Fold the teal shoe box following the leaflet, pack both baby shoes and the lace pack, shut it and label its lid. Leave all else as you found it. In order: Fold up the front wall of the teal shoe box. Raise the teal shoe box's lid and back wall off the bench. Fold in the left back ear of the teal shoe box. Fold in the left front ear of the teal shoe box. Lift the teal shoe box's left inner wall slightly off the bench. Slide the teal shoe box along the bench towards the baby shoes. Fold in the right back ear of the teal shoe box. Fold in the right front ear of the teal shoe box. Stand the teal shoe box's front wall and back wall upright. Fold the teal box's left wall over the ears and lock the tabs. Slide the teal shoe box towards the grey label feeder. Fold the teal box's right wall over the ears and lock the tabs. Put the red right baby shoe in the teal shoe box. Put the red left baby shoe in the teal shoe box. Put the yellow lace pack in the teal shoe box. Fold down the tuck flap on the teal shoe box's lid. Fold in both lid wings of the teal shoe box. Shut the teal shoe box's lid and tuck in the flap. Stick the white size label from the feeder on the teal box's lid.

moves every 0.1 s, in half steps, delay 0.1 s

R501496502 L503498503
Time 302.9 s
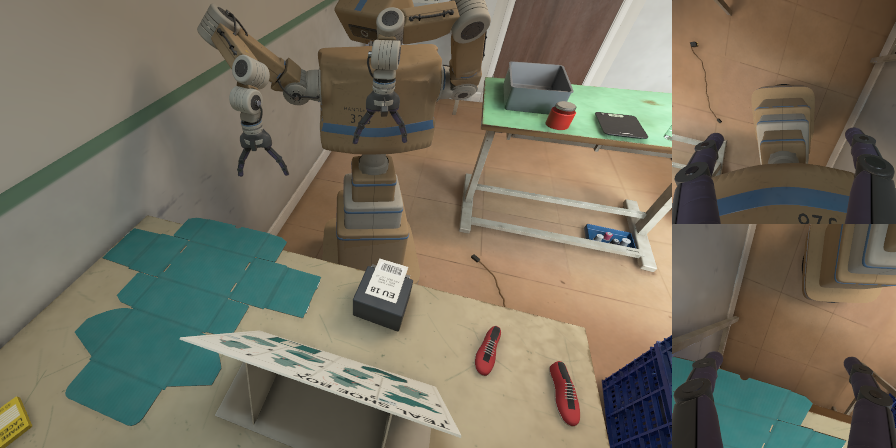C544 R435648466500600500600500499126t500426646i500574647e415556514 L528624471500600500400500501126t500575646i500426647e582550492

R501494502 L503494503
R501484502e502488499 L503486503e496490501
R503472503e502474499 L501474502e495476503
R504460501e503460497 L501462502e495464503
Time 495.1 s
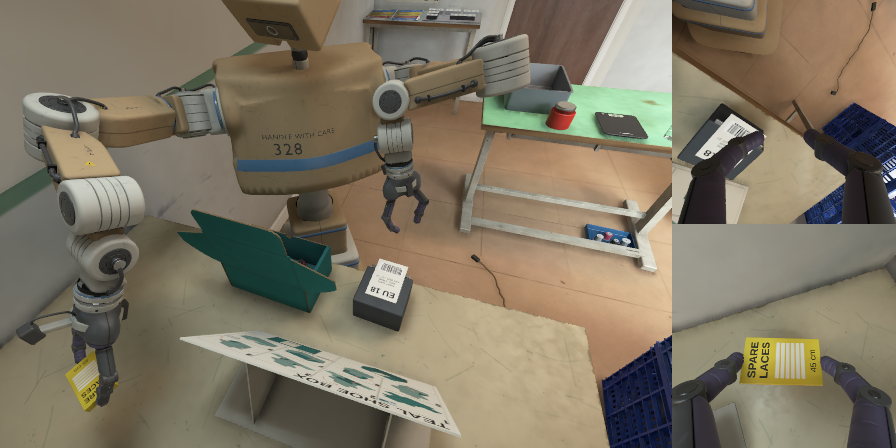C544 R394630304465585461425500566079t500450646i500545646e388557372 L538640396520597490591486540042t500529646i500471646e572552410

B483513460
B477518447
B473521437
B470524429
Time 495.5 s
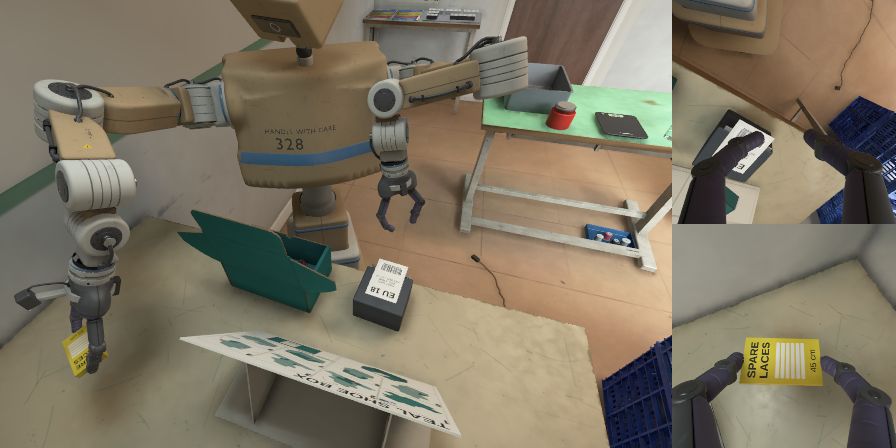C544 R382630320461585464432500574079t500450646i500545646e383556389 L535640397519597488594486530042t500529646i500471646e570552407

B469526424
B467528421
B467528421
R503496503 B469526425
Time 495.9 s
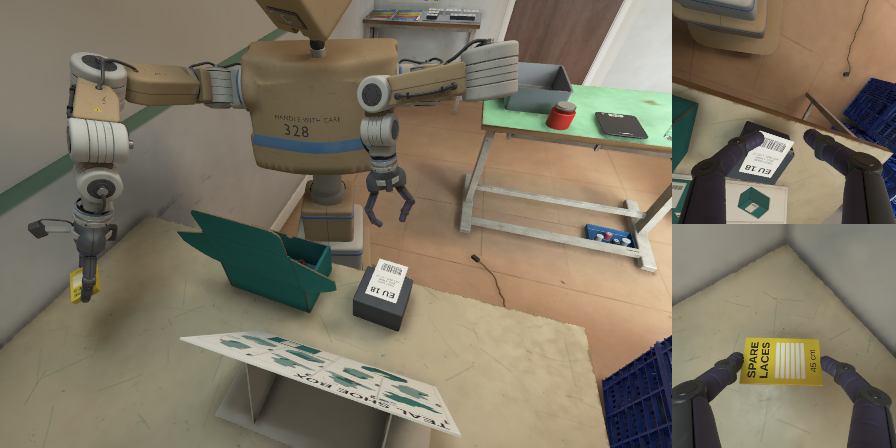C544 R362630358454585473450500586079t500450646i500545646e378556424 L528640401516597484599486510042t500529646i500471646e565552403

B471525429
B474521439
B477518447
B483513460
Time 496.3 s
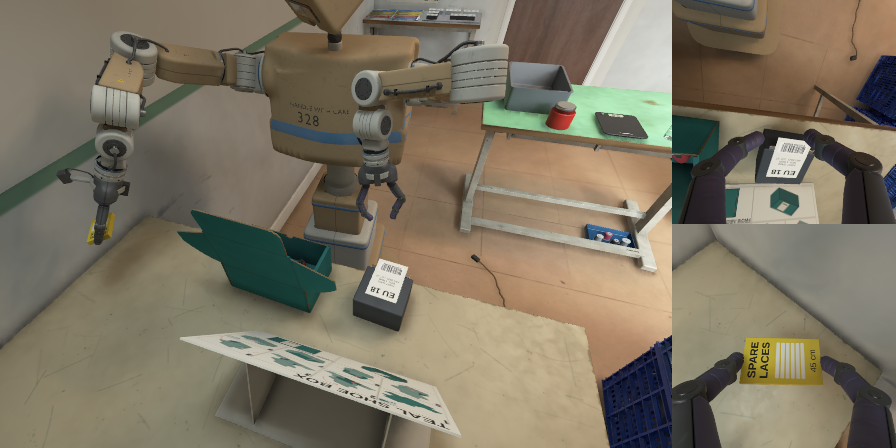C544 R352630396450585483468500595079t500450646i500545646e381557458 L523640405512597481598486490042t500529646i500471646e559552399

B490508475
hold
hold
hold
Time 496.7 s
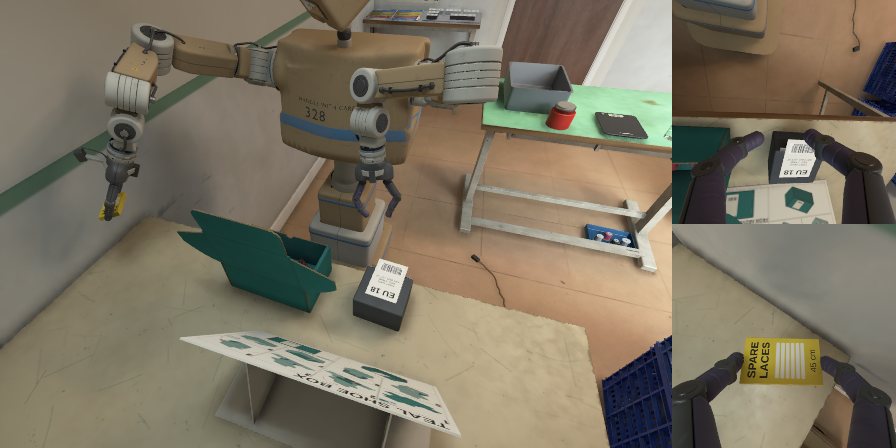C544 R350630412449585487476500597079t500450646i500545646e384557471 L521640407511597480597486482042t500529646i500471646e556552399

hold
hold
hold
hold
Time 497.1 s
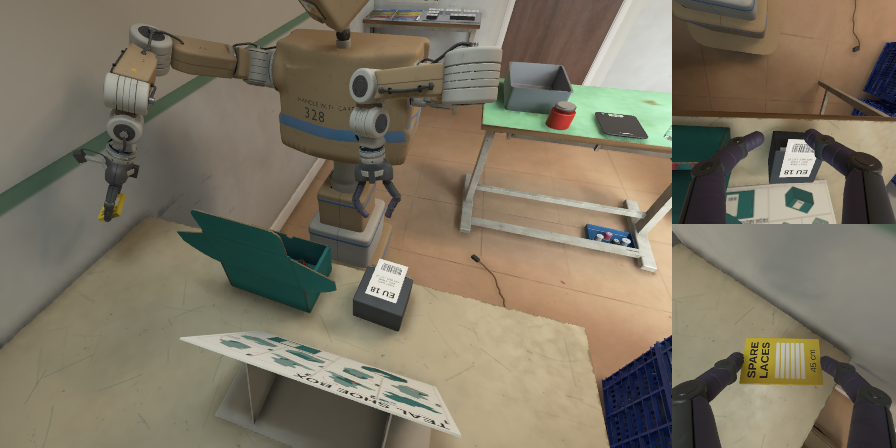C544 R350630411449585487475500597079t500450646i500545646e383557471 L521640407511597480597486482042t500529646i500471646e556552399

hold
R551498498500482500500e505482506
R601498498499466502500e505474512
R628498498498456501500e508474509
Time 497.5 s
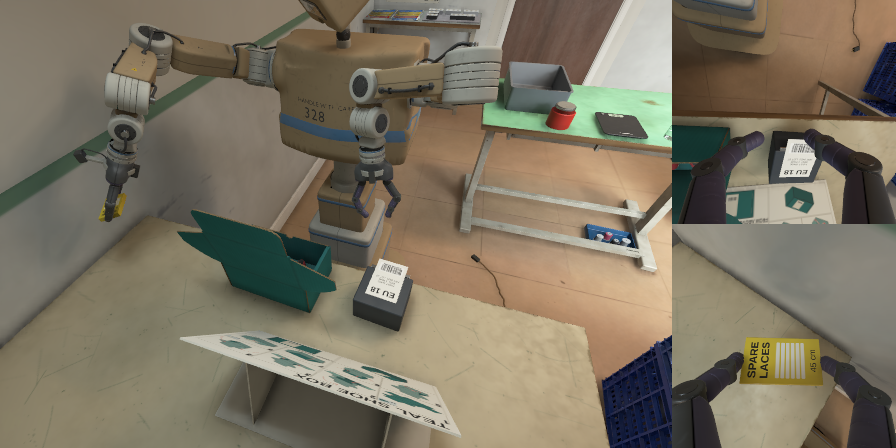C544 R353630411449585485472500596079t500450646i500545646e383555472 L521640407511597481597486482042t500529646i500471646e556552399

R628500498498456499500e515476500
R624500495500456500500e525472493
R626502495500454500500e529476486
R622504490500458500500
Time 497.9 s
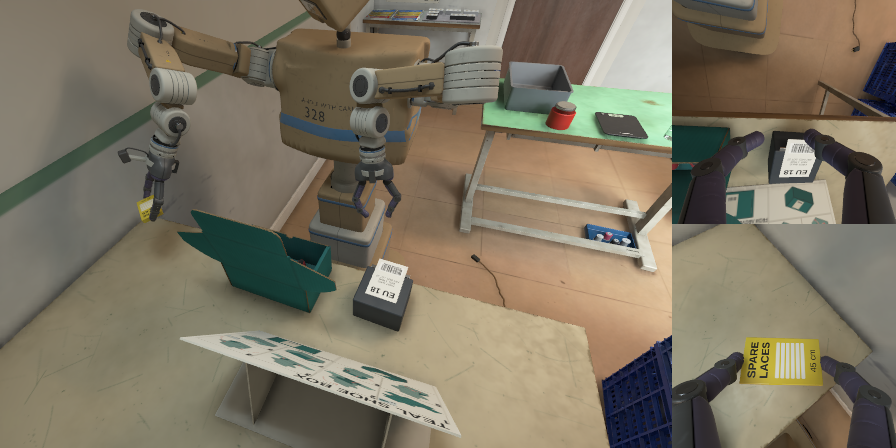C544 R378630409455584469444500583079t500450646i500545646e386549473 L521640407511597480597486482042t500529646i500471646e556552399

R622508481500462500500
R619516472500468500500
R616518465500472500500
R616520461501472498500
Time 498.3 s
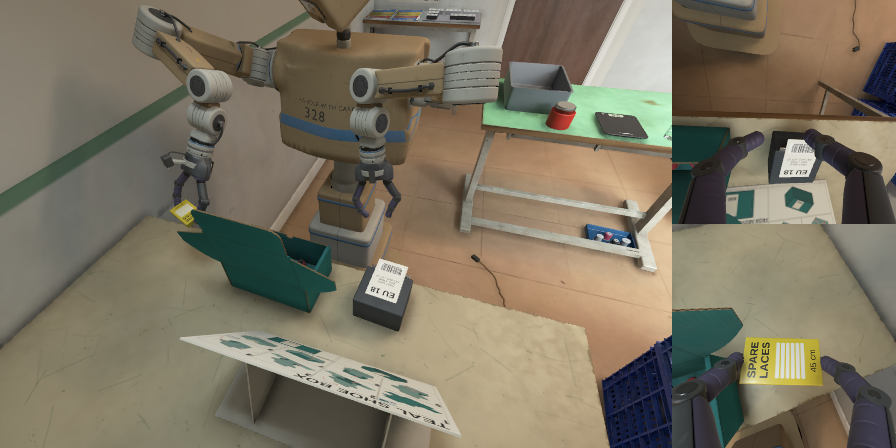C544 R402632405464583458424500565079t500450646i500545646e394547466 L521640407511597480597486482042t500529646i500471646e556552399

R613520462501472498500e564512452
R613520462498472499500
R615520463498472499500
R615520463498472499500
